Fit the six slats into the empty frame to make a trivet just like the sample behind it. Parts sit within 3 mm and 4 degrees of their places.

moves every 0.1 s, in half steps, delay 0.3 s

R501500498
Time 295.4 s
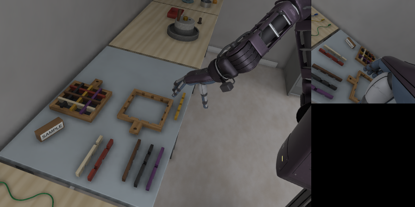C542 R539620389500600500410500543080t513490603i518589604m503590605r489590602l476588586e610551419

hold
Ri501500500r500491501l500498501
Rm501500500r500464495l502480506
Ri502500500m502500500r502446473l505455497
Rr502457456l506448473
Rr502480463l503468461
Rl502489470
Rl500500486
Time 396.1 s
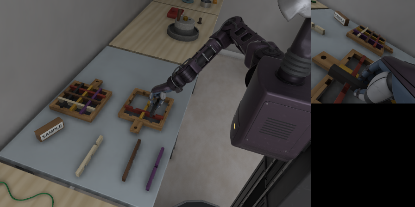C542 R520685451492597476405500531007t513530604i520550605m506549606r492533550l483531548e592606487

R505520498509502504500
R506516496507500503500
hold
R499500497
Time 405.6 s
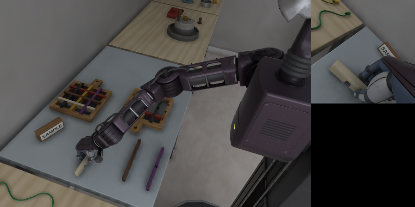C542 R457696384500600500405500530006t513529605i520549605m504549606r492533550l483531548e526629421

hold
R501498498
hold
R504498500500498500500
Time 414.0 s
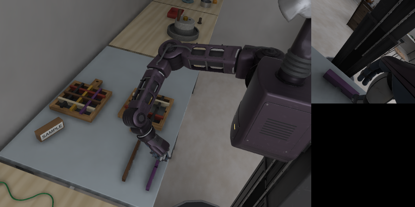C542 R523689387500600500595500470024t513520604i520558605m505558605r492534556l482533550e527614441

R503538499
R501532498
R501524498
R501516498
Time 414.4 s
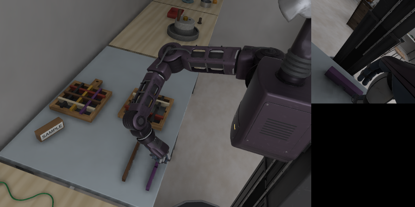C542 R523693387501600500595500470024t513520604i520558605m505558605r492534556l482533550e528617440

R502508496
hold
R501500498
hold
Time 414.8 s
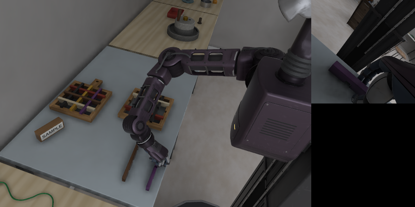C542 R523698387501600500595500470024t513520604i520558605m505558605r492534556l482533550e528620439

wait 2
Rt500504500i500495500m500495500
hold
Ri500495500m500495500
Rt500503501i500495500m500495500
Rt500503501i500495500m500495500
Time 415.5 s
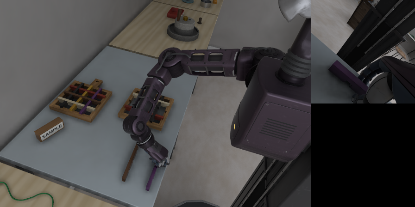C542 R523698387500600500595500470021t513522604i520555605m505556605r492534556l482533550e528621439

Rt500504500i500494500m500495500
Rt500506500i500494500m500495500
Rt500501500m500497500
Rt501508497i499497498m500497498r500500499l500500499
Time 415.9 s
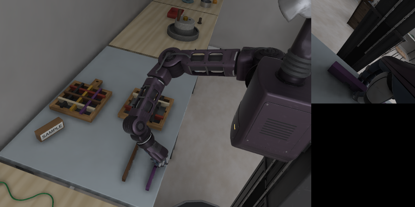C542 R523698387500600500595500470012t513525605i520550606m505550605r492534556l482533550e528621439

Rt501516495i499494497m499495497r500500497l500500498
Rt502521492i498493496m499493496
Rt502519493i498492496l501500498
Rt502519493i498490496m500491496r500500498l501500498
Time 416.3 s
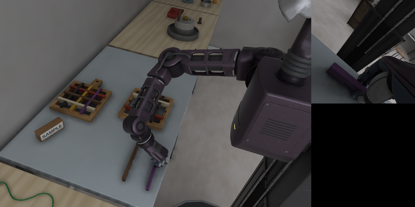C542 R523698387500600500595500470008t513526605i520547606m506547605r492534555l482533550e528621439

Rr500500498
Rr500500498l500500498
hold
Rr500500498l500500498
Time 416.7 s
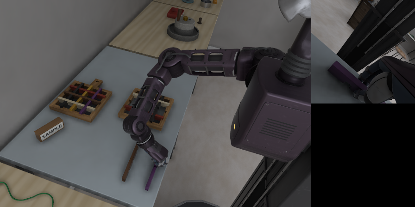C542 R523698387500600500595500470007t513528604i520548605m506548605r492534552l483533547e528621439

Rl501499501
hold
hold
Rl501499502
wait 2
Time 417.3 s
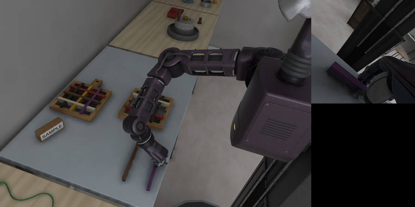C542 R523698387500600500595500470006t513528604i520547605m506548605r492533550l483532547e528621439

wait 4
R501486498
R501470498e495474506
R501452498
R501446498
R501462498
hold
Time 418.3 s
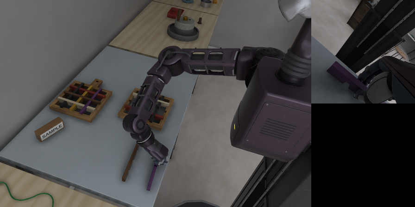C542 R523695387500600500595500470006t513528604i520547605m507548605r492533550l483531548e528618439

hold
hold
hold
hold
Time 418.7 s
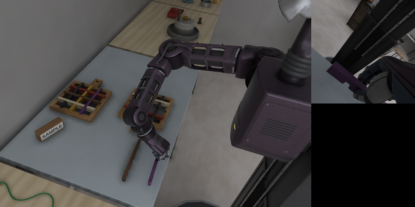C542 R523688387500600500595500470006t513528604i520547605m507548605r492533550l483531548e528614441

R504500497
hold
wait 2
R497488510500516500500
R491478523500532500500
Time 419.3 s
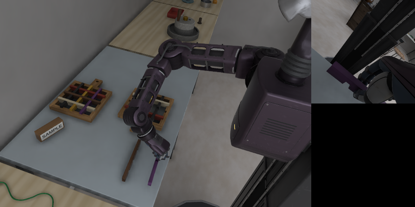C542 R523688387500600500595500470006t513528604i520547605m507548605r492533550l483531548e528614441

R486482538497548501500e531484561
R484492548497562501500e542488571
R481500553500568500500e550494572
R481500553500570500500e550494566
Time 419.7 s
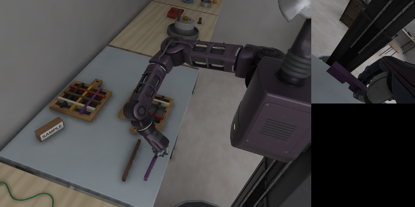C542 R522686389500600500592500460006t513528604i520547605m507548605r492533550l483531548e529613446

R482500551498568499500
R481498553498570499500
R482498551500568500500
R481500553500570500500e554490546
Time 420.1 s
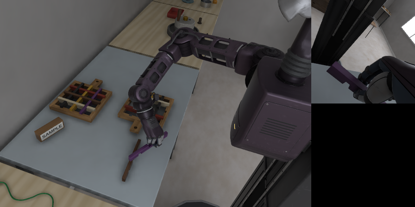C542 R518685401500600499558499418006t513528604i520547605m507548605r492533550l483531548e539610460

R482500551499570502500e552486540
R480498550499568502500e553480538
R482498551499568502500
R482500551500568500500
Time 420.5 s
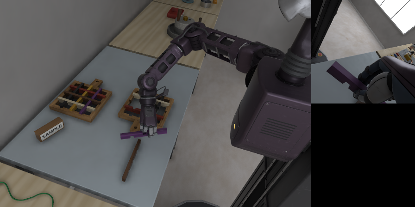C542 R514685413500600498511498401006t513528604i520547605m507548605r492533550l483531548e551609471

R482500551500568500500
R479498552502570501500e532478517
R480498550502568501500e534490516
R482498547499568502500e541514515
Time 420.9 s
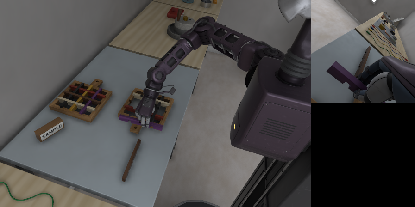C542 R510685424498600498462498408006t513528604i520547605m507548605r492533550l483531548e561605478

R481500549499568502500
R479500552499570502500
R480500555502572501500
R480498557502572501500
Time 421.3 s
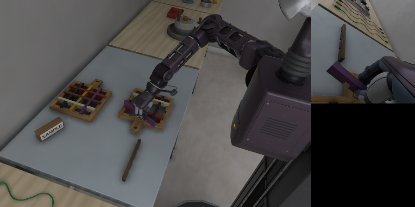C542 R506685435497600499423497437006t513528604i520547605m507548605r492533550l483531548e568604481

R479498554501572503500
R478498551501570503500
R479498548501566503500e494518495
R482502542502560501500e486516493
